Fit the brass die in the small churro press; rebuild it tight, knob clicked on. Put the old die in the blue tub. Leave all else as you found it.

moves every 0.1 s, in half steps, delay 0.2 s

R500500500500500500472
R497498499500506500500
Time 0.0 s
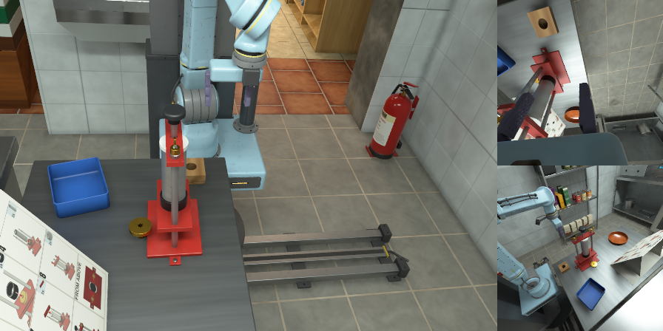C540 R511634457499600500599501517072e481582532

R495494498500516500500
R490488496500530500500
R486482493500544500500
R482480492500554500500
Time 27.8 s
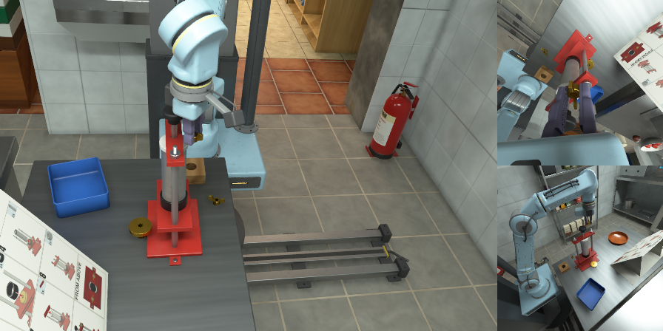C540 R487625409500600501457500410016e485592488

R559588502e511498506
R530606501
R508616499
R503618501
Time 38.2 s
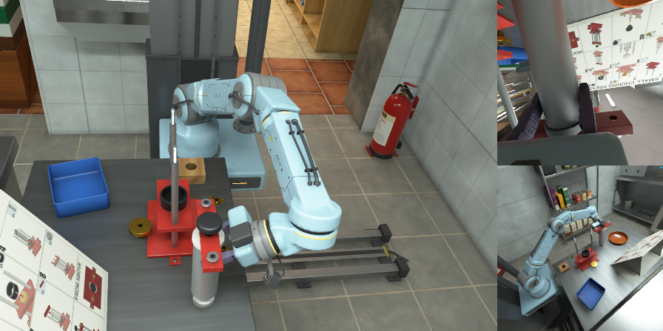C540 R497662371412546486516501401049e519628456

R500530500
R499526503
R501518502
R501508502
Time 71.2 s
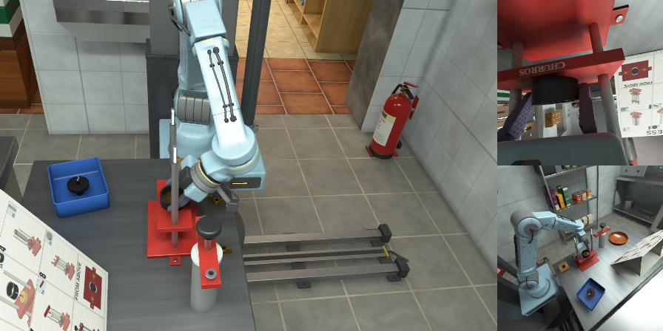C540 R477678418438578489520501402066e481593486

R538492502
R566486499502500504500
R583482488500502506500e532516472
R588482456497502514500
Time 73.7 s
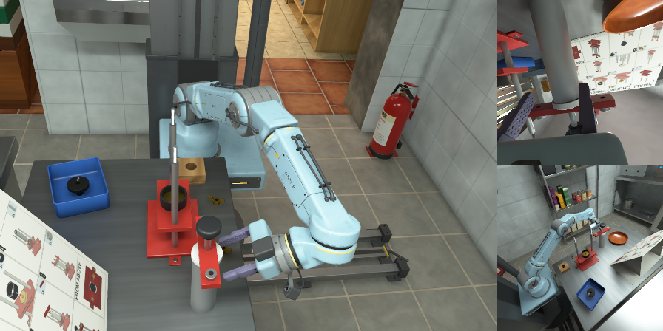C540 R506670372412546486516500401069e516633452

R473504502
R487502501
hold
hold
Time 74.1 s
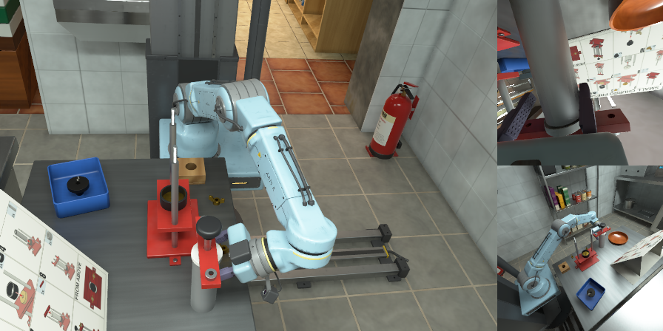C540 R497672371412545486516500401069e510630451

hold
R500500500500500500460
R500500500500500500460
R500500500500500500460
R500500500500500500460
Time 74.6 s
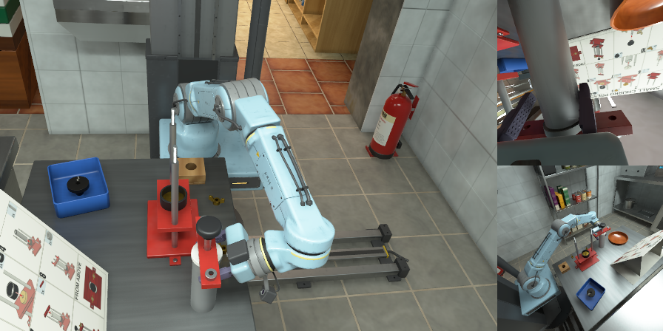C540 R497672371412546486516500401068e510630451

R500500500500500500460
R500500500500500500490
R500500500500500500490
R500500500500500500490
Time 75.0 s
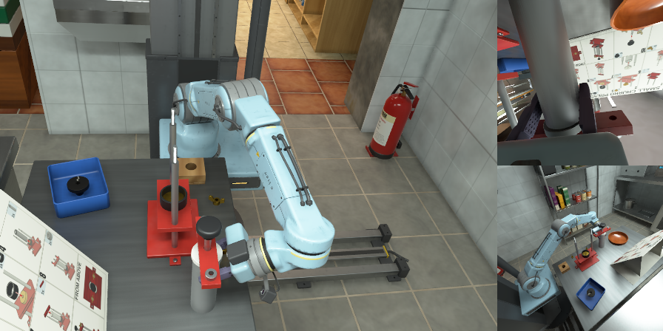C540 R497672371412546486516500401049e510630451

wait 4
R500488500
R500474500
R500462500
R500460500
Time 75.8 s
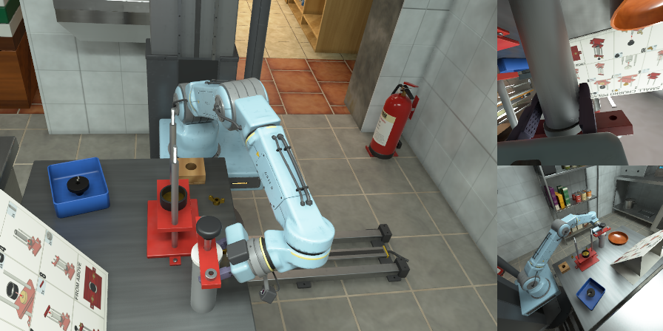C540 R497672371412546486516500401049e510629451

R501464502
R501466502
R501460502
R502446504
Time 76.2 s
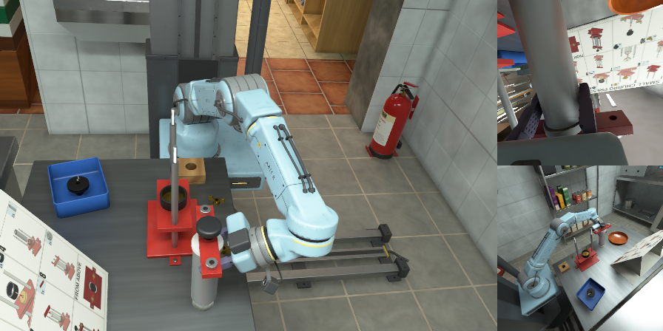C540 R497664371412546486516500401049e510627453

R511432517
R522424532
R522426549
R517434562
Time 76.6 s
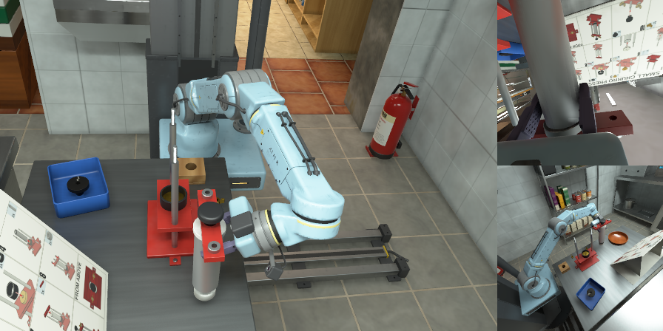C540 R497654372412546486516500401049e512625455

R507448575e483430563
R500462584502500499500
R490472588
R488476593
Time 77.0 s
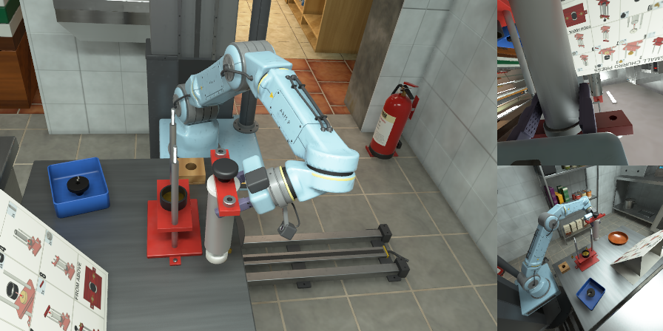C540 R501640385412546485516499401049e511612467

R487478590
R485480590
R481484581
R476486573
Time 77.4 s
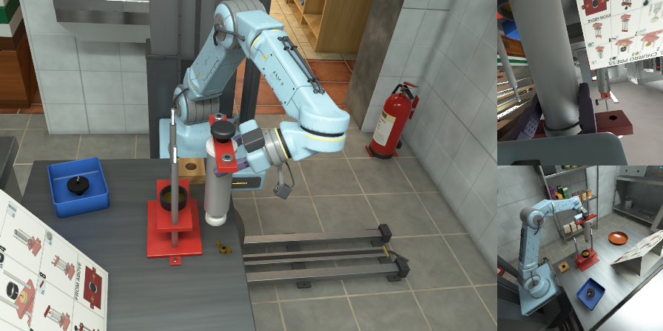C540 R499634405412546485517500401049e505598483

R475490551
R478496531
R488500513
hold
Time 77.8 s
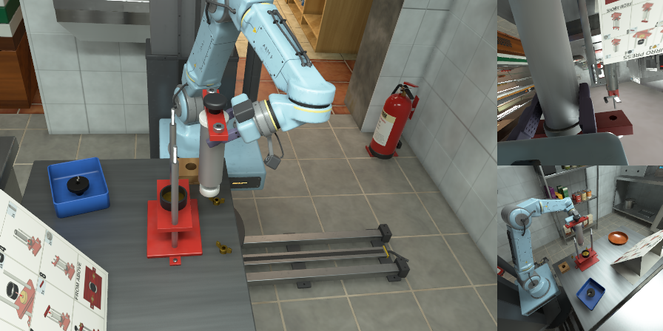C540 R494632420413546485517500401049e499590496

R500498500
hold
hold
hold
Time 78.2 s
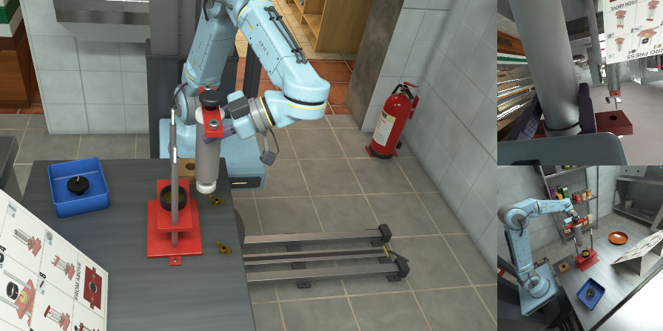C540 R492632421413546485516500401049e498589498

R491498499
R480498498
R464498495501500502500
R454498493
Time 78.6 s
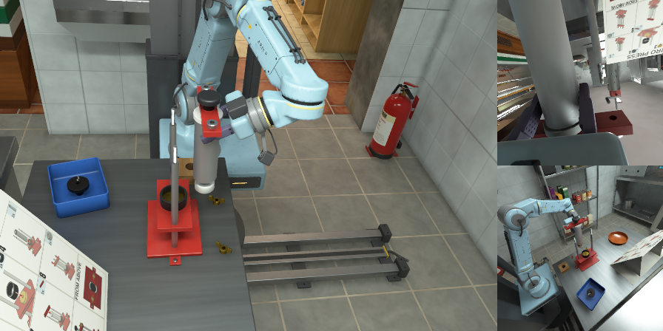C540 R491632421413546486516500401049e497589498

R449498492
R452498494
R462498496501500502500
R472500496
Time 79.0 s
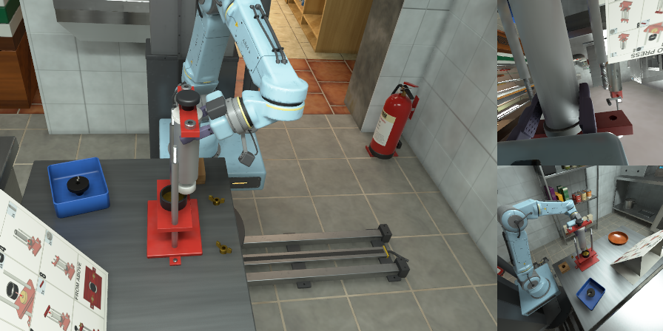C540 R480632419412546485516500401049e494588499

R487508499
R497516499
R503522501
R501522502
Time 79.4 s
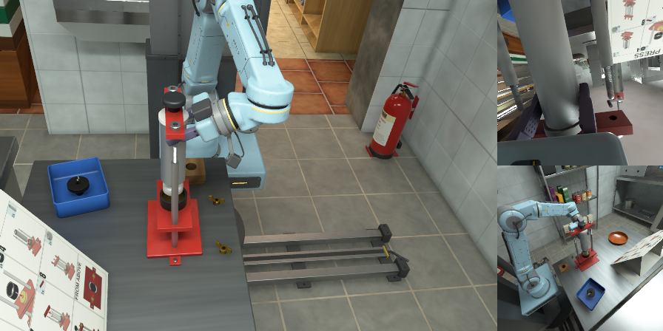C540 R475634419412545485516500401049e492588500

R501512502
hold
R500498500
hold
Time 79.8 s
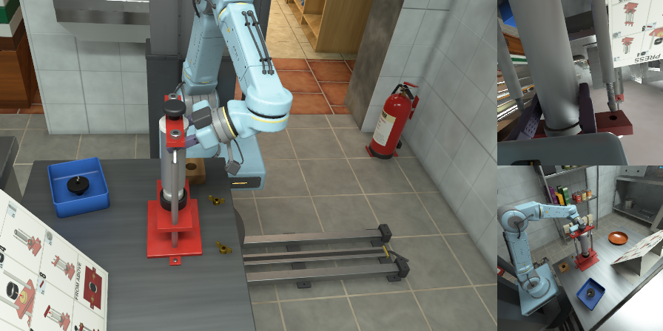C540 R476637419412545485516500401049e492588499

hold
hold
R502502499
R504508498502500499500
R502512499
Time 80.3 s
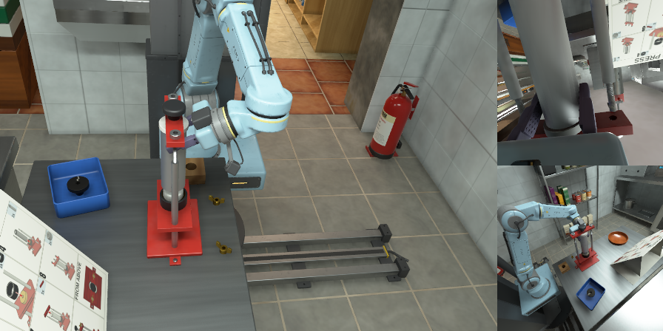C540 R475638419412545485516500401049e492588499

R500512500
R500506500
hold
hold
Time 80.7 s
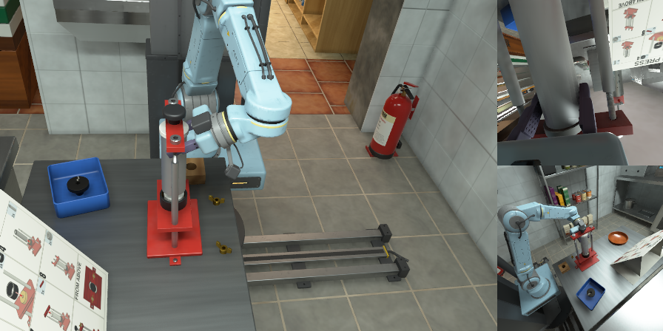C540 R476640418412546486516500401049e493589497

R501502502
R498504501503502501500
R498502501
hold
R501498502500500500500
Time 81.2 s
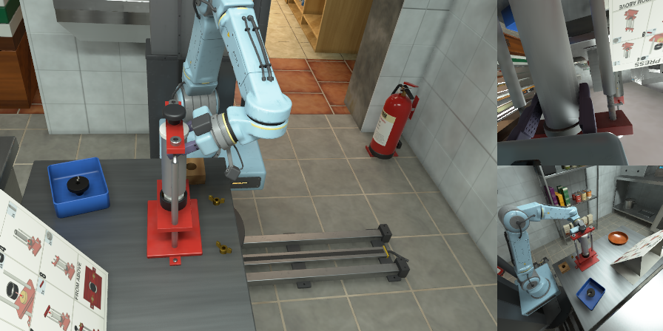C540 R476641419412546486516501401049e493589497

hold
R500500500
R500506500500500500500
R500510500498500501500
R500510500500500500500
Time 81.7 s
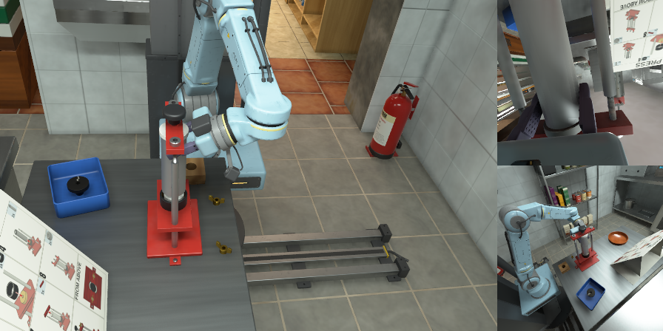C540 R475641419412546487515501401049e493589497

R501506502
R501506502
R500508500
R500512500
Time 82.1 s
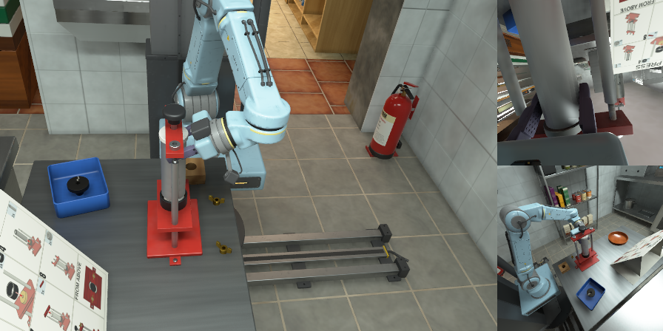C540 R475644418412546487516501401049e493589496

R500512500502500499500
hold
R500502500500500500500
hold
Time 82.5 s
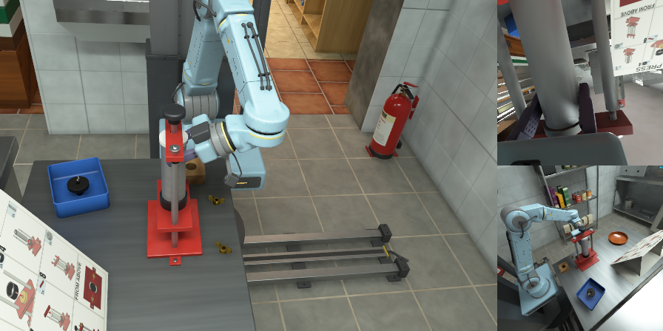C540 R475646418412546487516501401049e493590495

hold
R501504502
R501508502
R502510499
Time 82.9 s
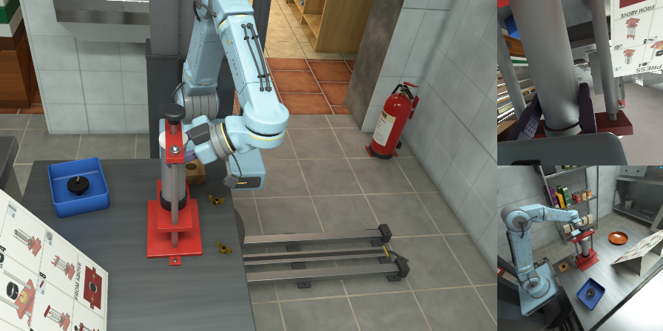C540 R475647418412546486516500401049e493590495

R500510500
R500506500
hold
hold
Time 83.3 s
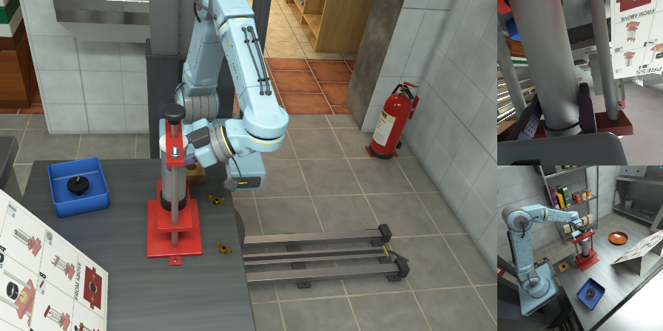C540 R475649418412546486515500401049e493590494

R500504500
R500506500
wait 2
R498506501499500498511
R498504501
hold
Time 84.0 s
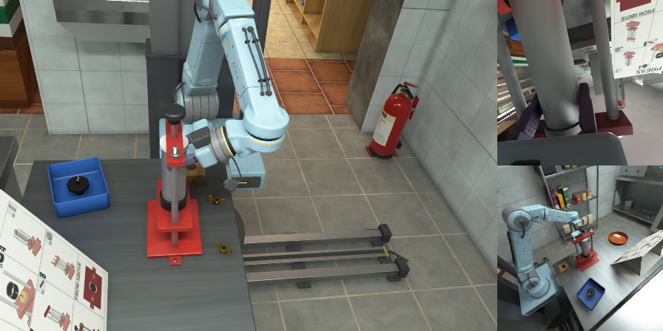C540 R476649419412546486516500401049e493590494

R500498500
hold
hold
hold
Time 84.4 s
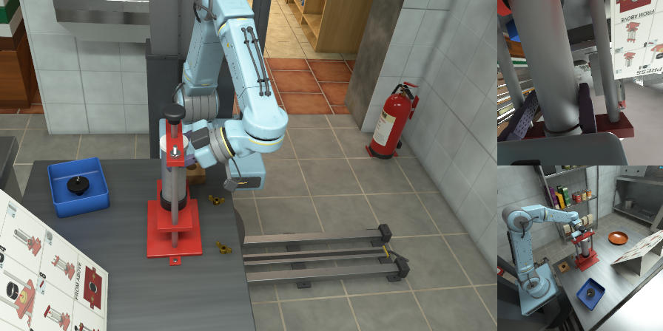C540 R475649419412546486516500401060e493590494

hold
R515500500e500504494
R537502500
R562506503501502497500
R580512506500506489500
R572530501496514474500
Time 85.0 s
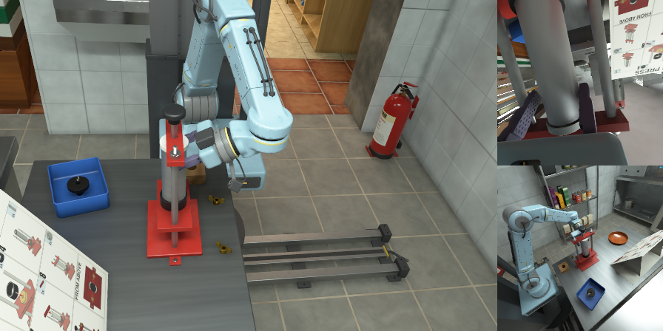C540 R478649419413546486516500401060e494591493

R548548491494520459500
R529558482493524451500
R524558479492526447500
R520558481492526447500
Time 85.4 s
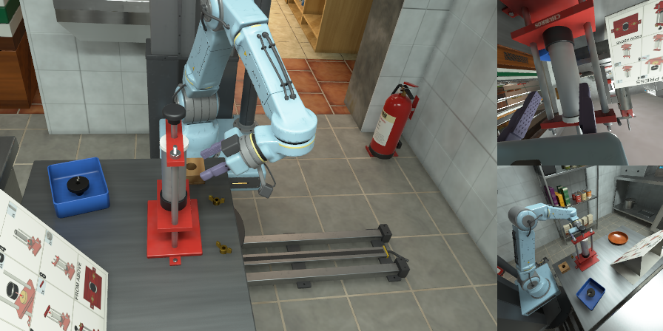C540 R493655419421561493506496400060e497593489

R520558481492526447500
R521556478492526447500
R523554478492524447500
R523554478492524447500e453508480
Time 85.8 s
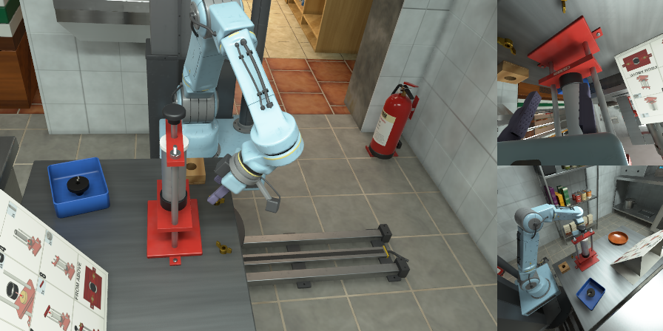C540 R498668414449586501484491402060e492595483

R521554478492524449500
R516564481493520457500
R512572487495514467500
R506562493497508482500
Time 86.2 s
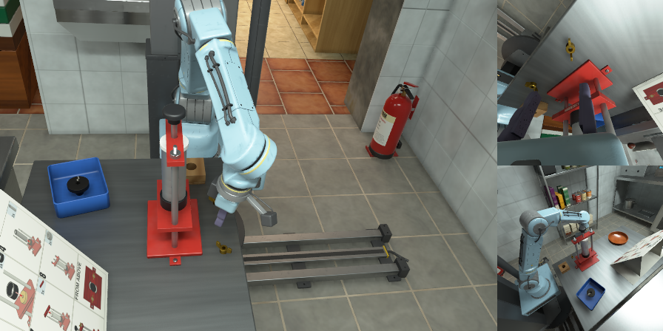C540 R504680410484599502463496407060e483597479

R499544498
R500524500
hold
hold
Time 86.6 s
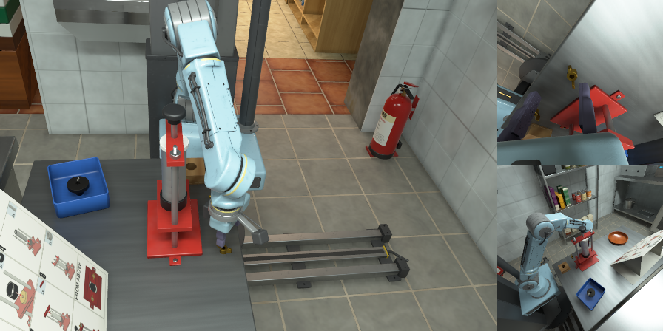C540 R506693408499600500457500410060e480600474

hold
R498510501500504500470
R499520503500508500500
R500528504500512500500
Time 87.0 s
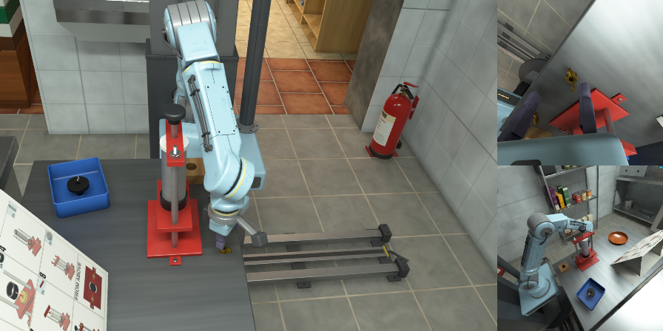C540 R505694408499600500456500410060e480601473

R502532504500512500500
R502528506502508499500
R502522506
hold
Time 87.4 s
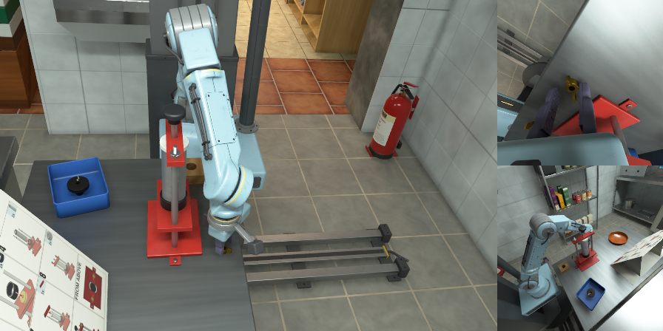C540 R506700409500600500449500414030e481602472

hold
hold
R500500500500500500470
hold
hold
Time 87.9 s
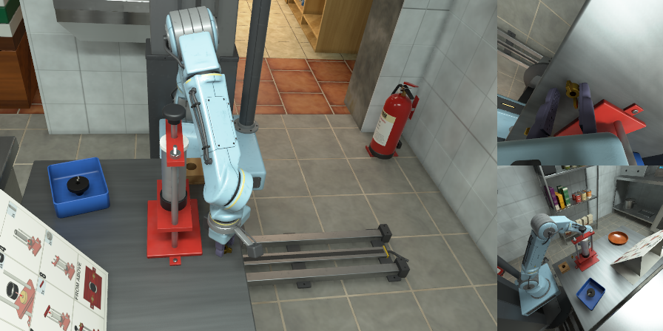C540 R506702410500600501449501414030e481603471

hold
hold
hold
hold
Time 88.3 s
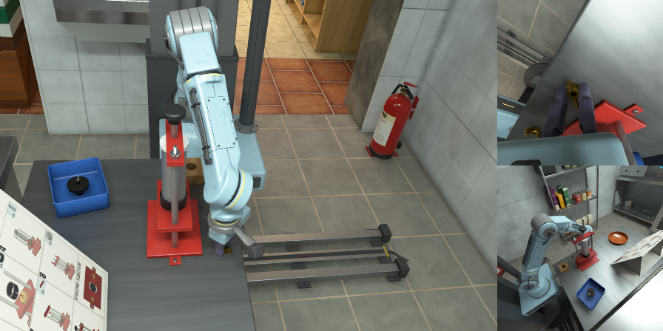C540 R506702410500600501449501414017e481603471

hold
R500482500
R500460500
R500430500499498498500
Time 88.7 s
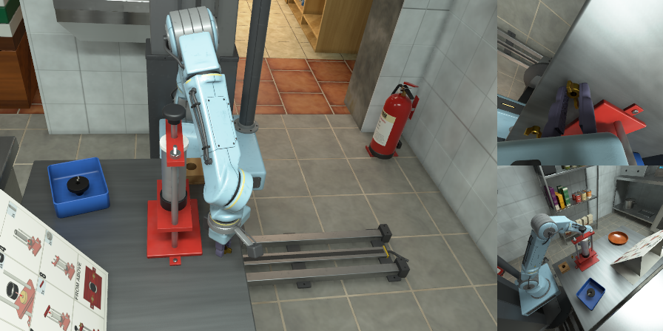C540 R506702410500600501449501414016e481603471

R500404500500494500500e491472541
R499386503500488500500e490470545
R499382503500484500500e496474543
R497376503500482500500e499478539
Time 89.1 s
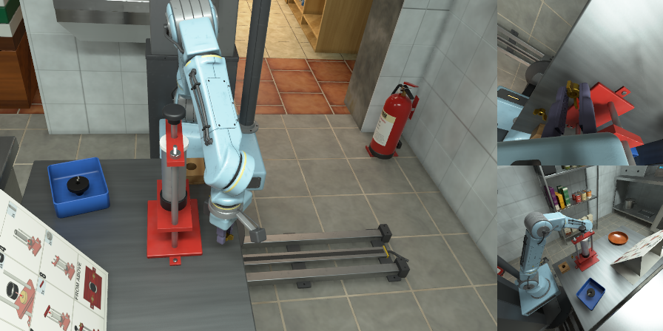C540 R506688410500600500451500413016e480598477

R497378503501482502500e500482532
R499378503501480502500e502488525
R499378503500480500500
R495378504500480500500
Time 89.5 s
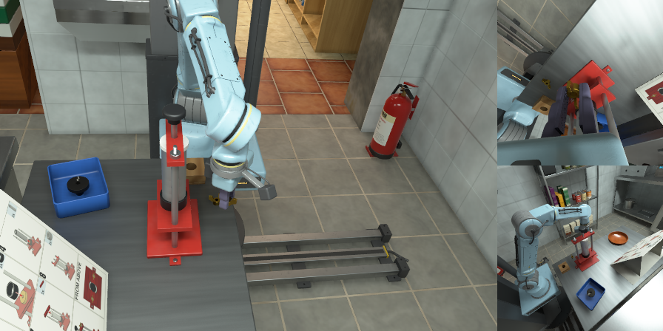C540 R505665410500600500460500408016e479593486

R486382502501480502500
R458396498501480502500
R428422493500482500500
R405454489502484499500
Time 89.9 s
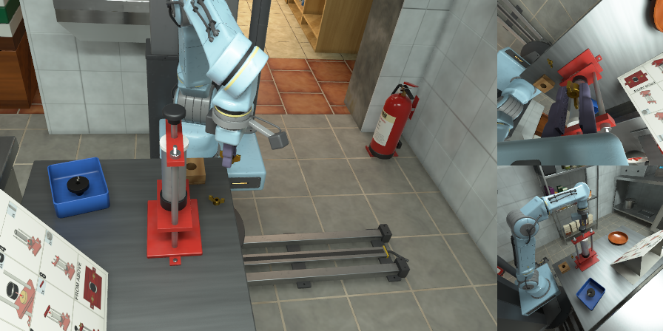C540 R504638411500600500475500403016e480592489

R402484488501488502500
R427506491501492502500
R455514497
R481512497
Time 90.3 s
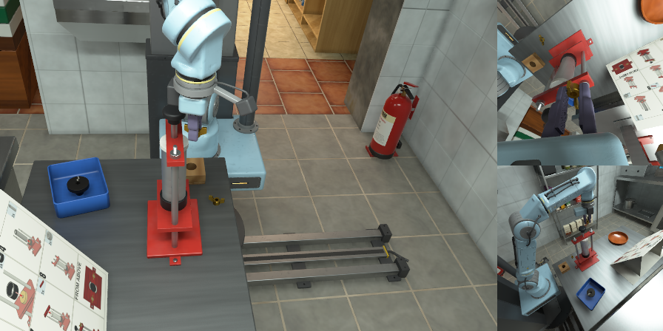C540 R486623409500600501488501401016e475593487

hold
hold
R497510499
R495518498498500501500
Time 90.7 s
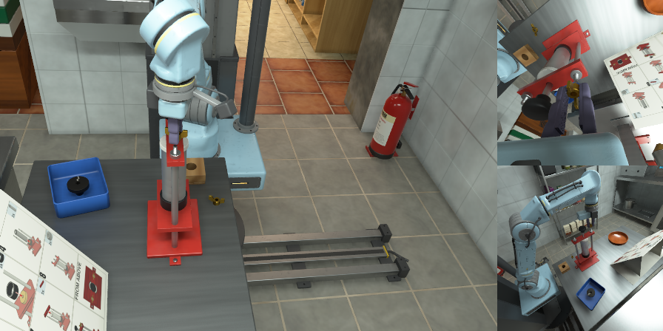C540 R480625409499600501490501401016e473593487

R495522498
R500522500
R500522500
R500520500500506500500
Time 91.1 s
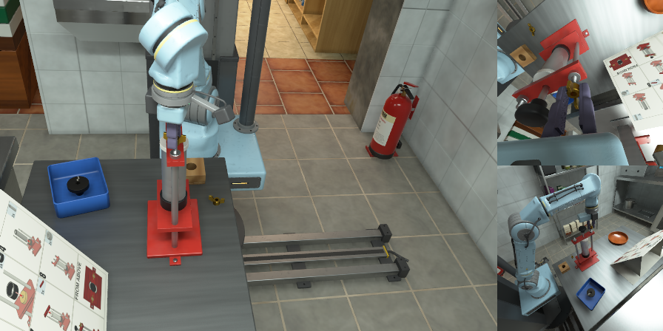C540 R479628408499600500490500401016e473592488

R496512502500544500500e495498504
R494504502500584500500
R495504504500600500500
R496504506500602500500
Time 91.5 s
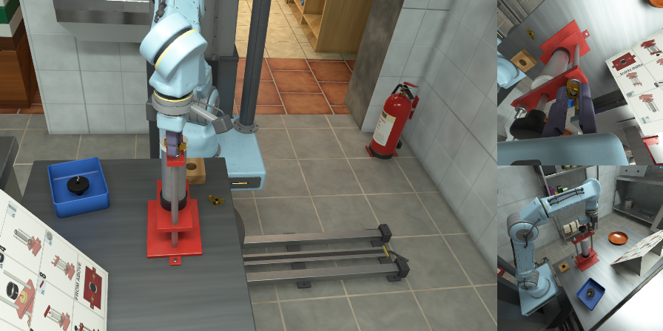C540 R479632408499600500477500403016e473592489

R497504508500602500500
R499504507500602500500
R500504506500590500500
R502504506500552500500
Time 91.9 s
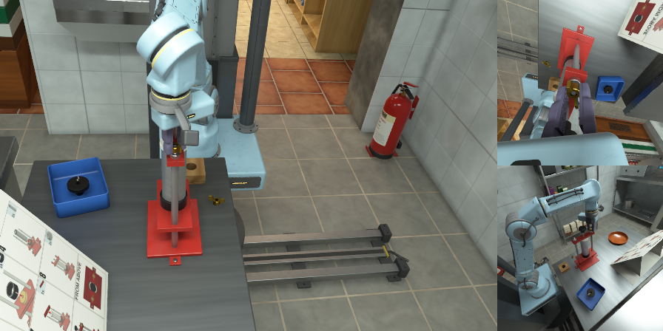C540 R478632409499600500417499445016e475591490

R503504501500518500500
R503504501
hold
R503504501500498500527
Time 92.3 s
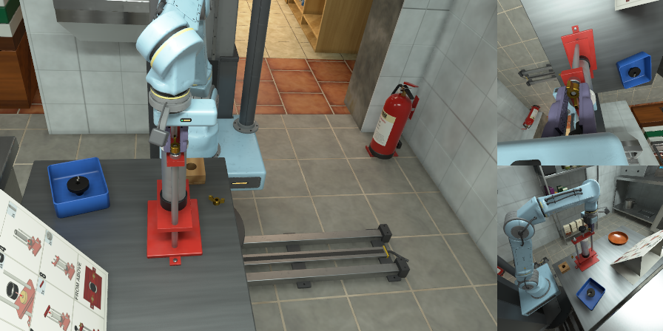C540 R478632410499600500401499484016e476591491

hold
hold
hold
R504502500500500500500
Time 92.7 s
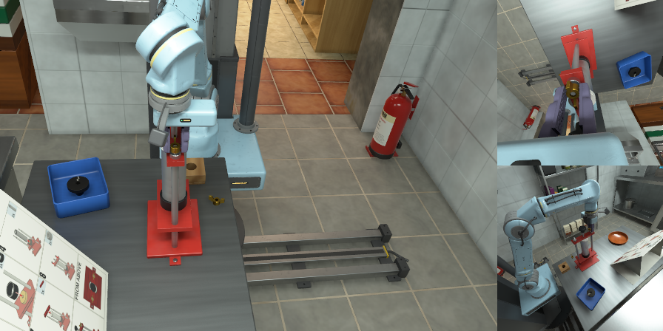C540 R478632410499600500401499484024e476591491

hold
R503500503
R500496511
R500492522499500498500
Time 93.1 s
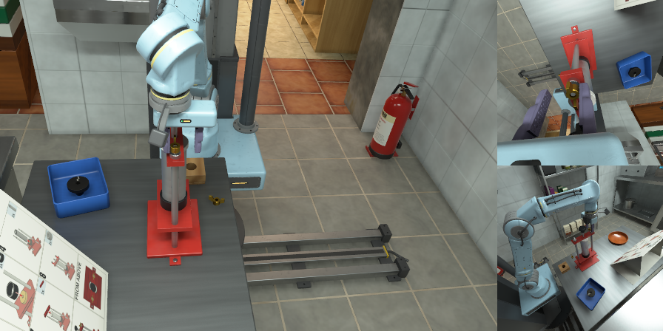C540 R478632410499600500401499484044e476590492

R509492529
R522496528
R530500516
R533500502
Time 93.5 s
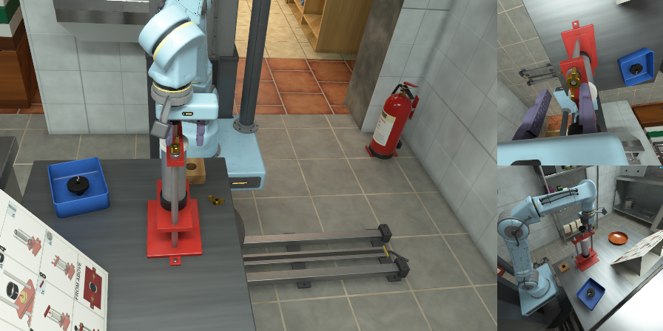C540 R479631415499600500401499484044e477589496

R535500486
R529500471
R514502460
R497502456e490520454
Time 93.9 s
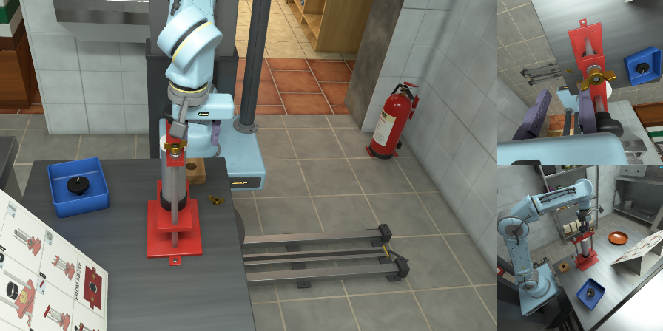C540 R486631414499600500401499484044e479589496

R479502463
R464502476
R459500495
R461500511
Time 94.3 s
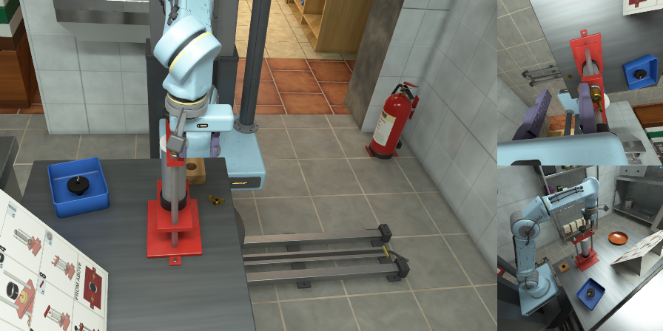C540 R484631406499600500401500484044e478592487

R469500530
R481500542
R498500544
R517500536
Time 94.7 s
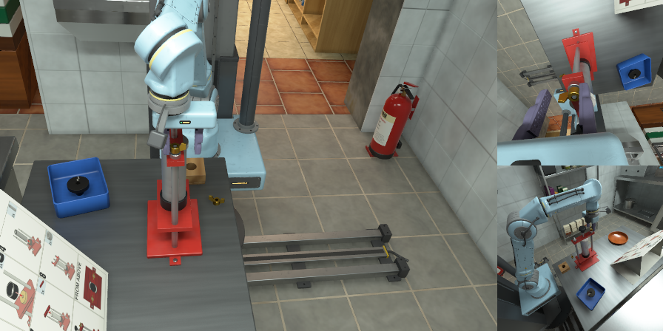C540 R477632409500600500401499484044e475591490

R531500524
R539500510
R541500490
R534500473
